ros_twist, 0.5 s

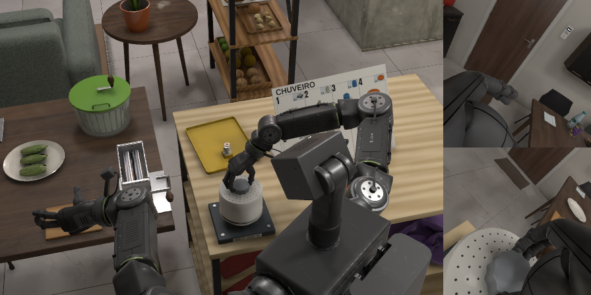R 467 -223 160, 0 -2 -100, 48 88 -2, 43, tips 13 12 105, 20 68 105, 5 68 105, -8 35 48, -18 34 43. L 513 325 502, 94 -14 -30, -12 -99 9, 81, tips 13 11 103, 20 -89 104, 5 -89 105, -8 -34 56, -18 -33 50. Base. Camera -342 722 1412, 51 -55 -66, -75 -66 -3

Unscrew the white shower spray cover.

right_twist: {linear: {x: -0.001, y: 0.003, z: -0.001}, angular: {x: 0.00, y: 0.01, z: 1.82}}
right_gripper: {position: 0.029}
right_thumb: {thumb_x: 0.000, thumb_y: -0.002, thumb_z: 0.002}
right_index: {index_x: 0.000, index_y: 0.000, index_z: 0.000}
right_middle: {middle_x: 0.000, middle_y: 0.000, middle_z: 0.000}
right_ring: {ring_x: 0.000, ring_y: 0.000, ring_z: 0.000}
right_little: {little_x: 0.000, little_y: 0.000, little_z: 0.000}
left_twist: {linear: {x: 0.000, y: 0.000, z: 0.000}, angular: {x: 0.00, y: 0.00, z: 0.00}}
left_gripper: {position: 0.081}
left_thumb: {thumb_x: 0.000, thumb_y: 0.000, thumb_z: 0.000}
left_index: {index_x: 0.000, index_y: 0.000, index_z: 0.000}
left_middle: {middle_x: 0.000, middle_y: 0.000, middle_z: 0.000}
left_ring: {ring_x: 0.000, ring_y: 0.000, ring_z: 0.000}
left_little: {little_x: 0.000, little_y: 0.000, little_z: 0.000}
cmd_vel: {linear: {x: 0.000, y: 0.000}, angular: {z: 0.000}}
